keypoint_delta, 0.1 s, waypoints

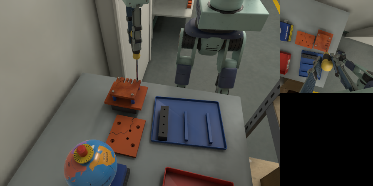R -26 315 497, -1 100 0, -32 0 95, 32. Base. Camera 589, -2 75 66, 100 3 0

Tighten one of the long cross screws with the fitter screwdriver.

R500500498522499525482499473 B500500500
